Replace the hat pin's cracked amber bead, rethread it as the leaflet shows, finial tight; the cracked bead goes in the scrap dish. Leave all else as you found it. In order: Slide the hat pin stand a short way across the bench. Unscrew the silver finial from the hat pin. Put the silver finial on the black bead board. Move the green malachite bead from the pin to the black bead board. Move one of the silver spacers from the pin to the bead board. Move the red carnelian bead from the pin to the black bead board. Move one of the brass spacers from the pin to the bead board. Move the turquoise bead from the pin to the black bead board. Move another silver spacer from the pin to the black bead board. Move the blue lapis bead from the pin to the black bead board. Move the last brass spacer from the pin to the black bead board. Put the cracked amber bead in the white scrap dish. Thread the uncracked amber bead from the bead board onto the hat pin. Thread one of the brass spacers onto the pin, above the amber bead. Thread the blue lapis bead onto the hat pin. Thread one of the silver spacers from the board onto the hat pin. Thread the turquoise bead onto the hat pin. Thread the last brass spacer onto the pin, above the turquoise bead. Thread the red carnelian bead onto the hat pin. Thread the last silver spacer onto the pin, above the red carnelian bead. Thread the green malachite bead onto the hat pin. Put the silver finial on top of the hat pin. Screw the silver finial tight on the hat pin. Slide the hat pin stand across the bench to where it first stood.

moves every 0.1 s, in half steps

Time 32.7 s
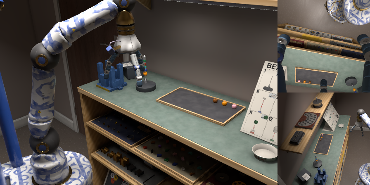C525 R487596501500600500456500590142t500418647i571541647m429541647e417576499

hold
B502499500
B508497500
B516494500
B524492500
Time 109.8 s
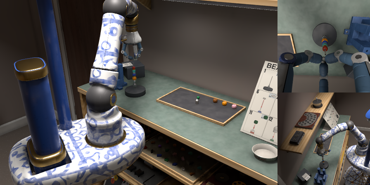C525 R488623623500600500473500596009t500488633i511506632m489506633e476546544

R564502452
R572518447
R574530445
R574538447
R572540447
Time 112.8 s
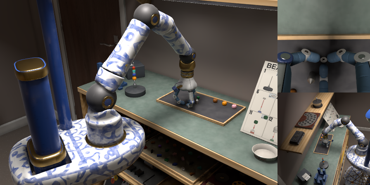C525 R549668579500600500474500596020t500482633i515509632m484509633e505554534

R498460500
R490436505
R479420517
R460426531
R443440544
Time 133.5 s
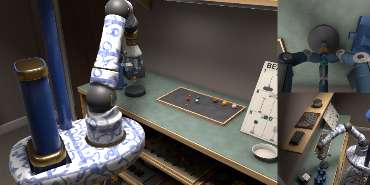C525 R486641625500600500473500596012t500486633i512507633m488507633e477550549

Rt500499500i500499500m501500499
Rt500502498i496498497m505497497
Rt500505495i492496493m509495493
Rt500508495i490494492m511494492
Rt500507496
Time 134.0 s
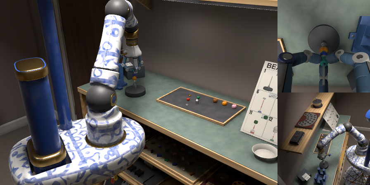C525 R486641625500600500473500596010t500487631i511507631m489506632e477550549

Ri491495494
hold
Rt500503498i494497496m507497496
hold
R498496500
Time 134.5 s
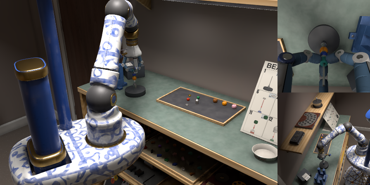C525 R486641625500600500473500596010t500487631i511507631m489506632e477550549

R500482500t500504498
R500464498
R500444500i493496496m507496495
R500432500
R500434500t500505497m508496494
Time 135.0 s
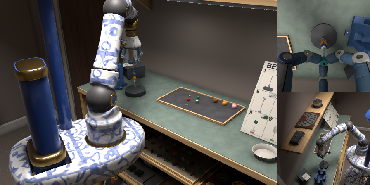C525 R486628625500600501473499596010t500487632i511507632m489506632e476547546

R504446496i492495495m509496494
R523466484t500506496i491495493m510495493
R546484469t500505497i492496495m508496495
R565506455t500504498i494497496m506497496
R574524449
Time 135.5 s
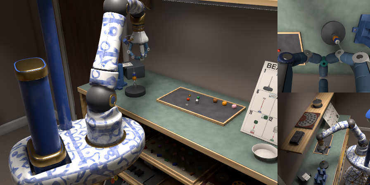C525 R497623617500600501473499596010t500487632i512507632m489506632e477545540

R576538449
R572546451i493496495m507497495
R570550453
R570550453t500505497i492495495m508496495
R570550451t500506496i491495494m509496494
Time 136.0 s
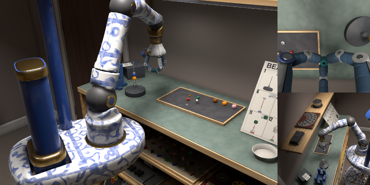C525 R517637603500600500473500596010t500487632i512506632m489506632e483544535

R570550451
R570550453
R568552453t500506496
R563558454
R555564462
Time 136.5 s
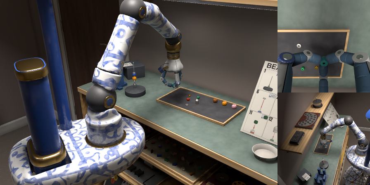C525 R536652591500600500473500596010t500487631i512507632m489506632e493547534

R538576475
R519580485
R509564493
R502544498
R498522500
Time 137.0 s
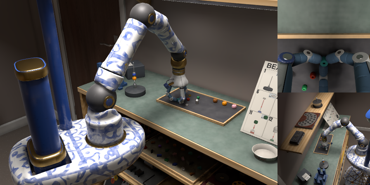C525 R540669588500600500473500596010t500487631i512507632m489506632e501554538

Rt500505497i492495494m508497495
Rt500504498i494496496m506498496
hold
Rt500503498i495497497m505498497
R500500500t500501499i498499499m502499499
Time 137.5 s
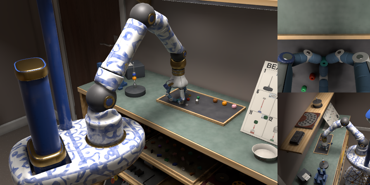C525 R540669588500600500473500596011t500487631i512507632m489506632e501554539

R500502500t500499500i500501500m499500500
Ri501501500
Rt500498500i501501500m499501500
R500498500t500498500i502501500m498501500
R500494500t500495500i504502500m495503500
R500478500i504502500
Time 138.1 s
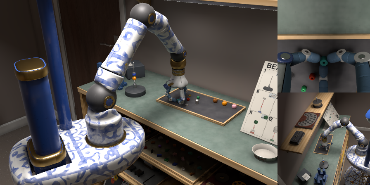C525 R540669588500600500473500596017t500483632i515508632m486508632e501554539

R498460500
R492436505
R481420515t500499500
R460422527t500499501m500501500
R443432540
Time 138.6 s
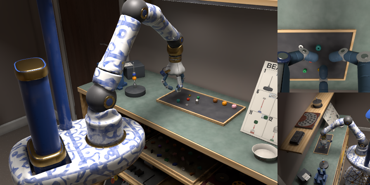C525 R535652591500600501473500596024t500480632i517510632m482510632e493548534

R435440545
R430444547
R430448549
R430448549
R430448549
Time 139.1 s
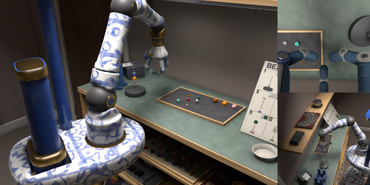C525 R515636604500600500473500596025t500479633i518510632m483510632e483544535

R428448549
R428452549
R428456549
R426470551
R426486551
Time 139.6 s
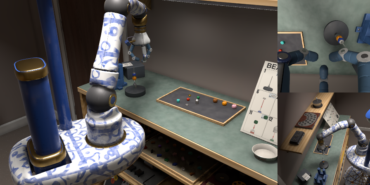C525 R495623618500600500473500596025t500479633i518510632m483510632e478545540

R443498540
R462504525
R481504511
hold
hold
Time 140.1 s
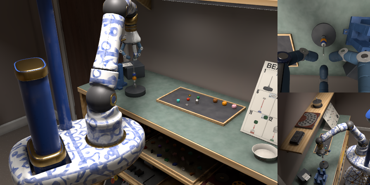C525 R485624625500600500473500596025t500479633i518510632m483510632e476547545

hold
R500512500t500501500
R500528500
R502542500
R500552498
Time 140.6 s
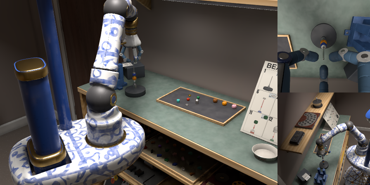C525 R486629625500600500473500596024t500480633i518510632m483510632e477548546

R500556498
R500554500
R500544500
R500530498
R500514498
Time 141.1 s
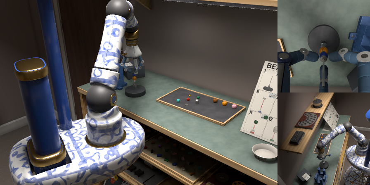C525 R486642625500600500473500596024t500480633i518510632m483510632e478550549

hold
R500500500
R500500500
Rt500503500i498499500m502499500
Rt500505500i496498500m504497500
hold
Rt500504500i496498500m504497500
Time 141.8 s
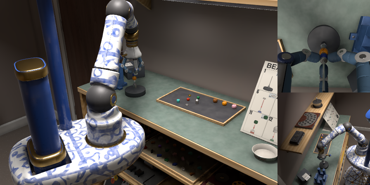C525 R486643625500600500473500596017t500484633i515508632m485508633e478550549

Rt500504500i496498500m504498500
Rt500504500i496498500m504498500
Rt500504500i496498500m505498500
Rt500500499i499500500m501500500
Rt500502498i497498497m504498497
Rt500503497i496497496m505497495
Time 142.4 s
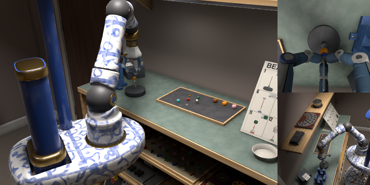C525 R486643625500600500473500596009t500488632i511507633m489506633e478550549

Rt500503498m505497496
hold
Rt500503498i496497497
Ri495497497m505497496
hold
R500498500
R500482500
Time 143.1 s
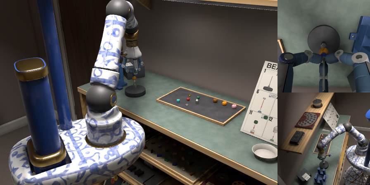C525 R486643625500600500473500596009t500488632i511506632m489506632e478550549

R500462500
R500440500
R500426500
R500430500
R504442498t500504497i494497495m506497496
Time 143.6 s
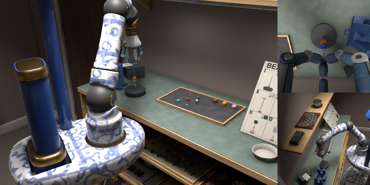C525 R486627625500600500473500596008t500488632i511506632m490505631e477547545

R531464486t500504498i495497496m505498498
R562486474
R581510466m504499499
R587532464
R587546464
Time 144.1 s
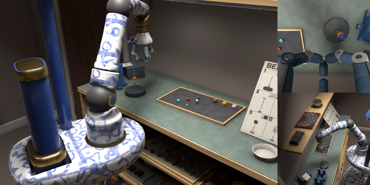C525 R502626618500600500473500596008t500488633i511506632m490505632e481546541

R587556462
R585558464
R583556466t500504496i494496495m505498497
R581556464t500505496i493496494m506497496e532516506
R581556464
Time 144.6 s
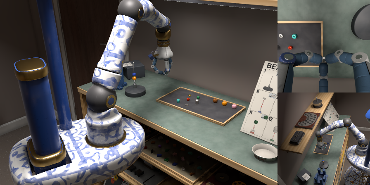C525 R526642608499600500473500596008t500488632i511506632m490505631e491550541

R579560466
R572566469
R554580478
R531588486
R513572493
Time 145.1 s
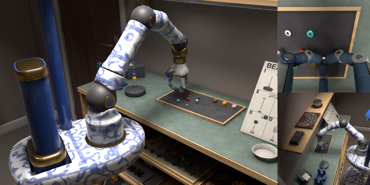C525 R543662601499600500473500596008t500488632i511506632m490505631e502558544

R502548498
R498524500
Rt500504497i495497496m503499499
R498500500
hold
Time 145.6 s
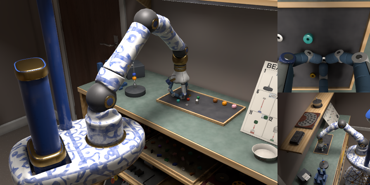C525 R543669601500600500473500596008t500488632i511506632m490505632e504560545

R500500500t500503498i496497497m502499499
Rt500501499i499499499m501500500
R500502500t500499500i501500500m499500500
Rt500498500i501501500m499501500
Rt500497500i502501500m498501500
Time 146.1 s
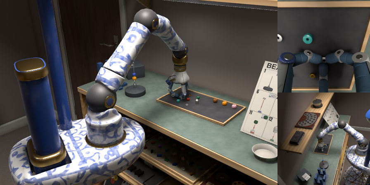C525 R543669601500600500473500596010t500487632i512506632m489506632e504561546

R500498500t500497500i503502500m498501500
R500494500t500494500i505503500m495503500
R500480500t500493500i506504500m494504500
R498462500
R492438503i503502501m497502501
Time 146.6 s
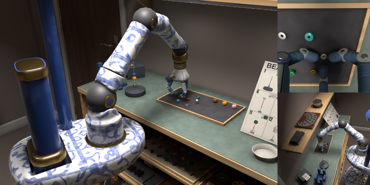C525 R543665601500600500473500596025t500479632i518510632m483510632e503559544

R481420509
R459422517
R440432526
R430438531
R428444531
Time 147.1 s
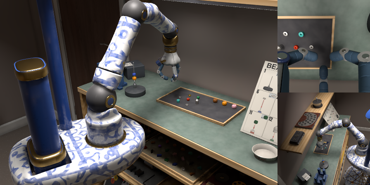C525 R530645606501600500473500596027t500478632i519511633m482510633e493550541

R425446533
R423446533
R424448531
R424448531
R423450533
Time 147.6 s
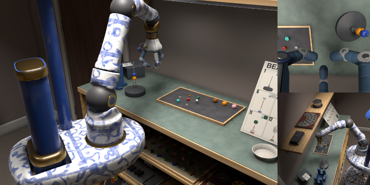C525 R509630615501600500473500596027t500478632i519511633m482510633e483546540

R419454534
R419470534
R423488533
R440498528
R461502517
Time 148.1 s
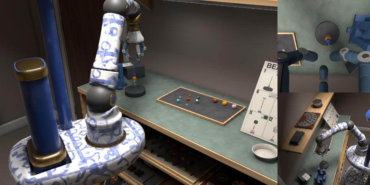C525 R488623624500600500473500596027t500478632i519511633m482510633e476547544

R479502507
hold
R500500500
hold
R500502500
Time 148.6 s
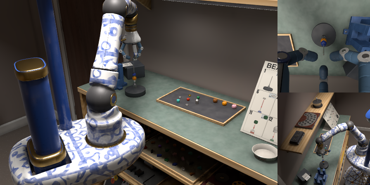C525 R486624625500600500473500596027t500478632i519511633m482510633e476547545

R500516500
R500532500
R500550500
R500560500
R500564498
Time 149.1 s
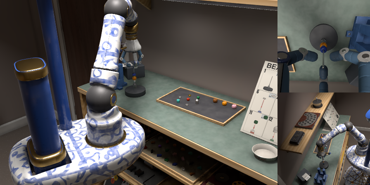C525 R486636625500600500473500596027t500478632i519511633m482510633e477548547

R500562498
R500550500
R500536500
R500520498
hold
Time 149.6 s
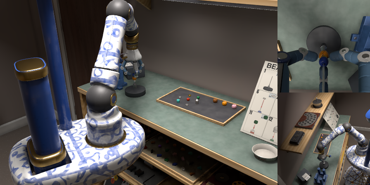C525 R486646625500600500473500596027t500478632i519511633m482510633e478551550

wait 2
Rt500503500i497499500m503499500
Rt500505500i496498500m505498500
Ri496497500
Rt500504501i496497500m505497500
R500500500t500503501i496497500m504497500
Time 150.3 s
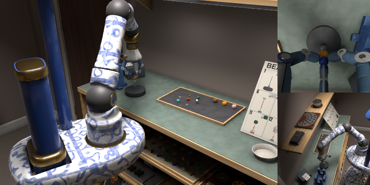C525 R486646625500600500473500596017t500483632i515508633m486508633e478551550

Rt500504500i495498500m500499500
Rt500500499i499500499m502499499
Rt500503497i495498496m506497495
Rt500505496i492495494m510494493
Ri493496495m509495494
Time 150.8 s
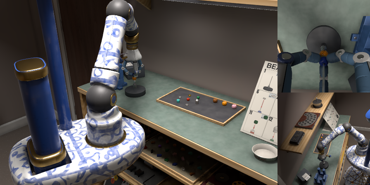C525 R486646625500600500473500596014t500485632i513507632m487507632e478551550

hold
hold
R500476500
R500452500
R500430500
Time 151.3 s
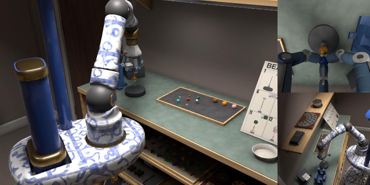C525 R486639625500600500473500596013t500485632i512507632m488507632e478550549

R500416500i493496495
R500416500
R506430498t500505497i492495494m509495494
R536458495t500506496i491495493m510494493
R569486489t500507496i490495493
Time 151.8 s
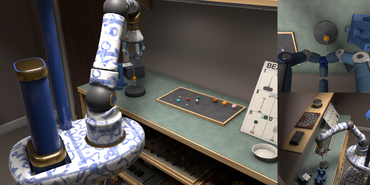C525 R491622624500600500473500596012t500485632i513506632m488507632e477547544

R590514482t500505497i492496495m509495495
R594536481t500504498i493497496m507497496
R591548483
R587554484m507496495
R588558482t500505497i492496495m508495495
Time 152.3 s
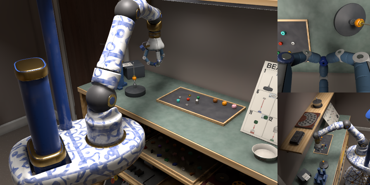C525 R516633619499600500473500596013t500485632i513507632m488507632e487550545

R588558482t500506496i491495494m509495494
R587556484t500507496i490495493m510495493
R587558484
R583562484
R575568485m510494493
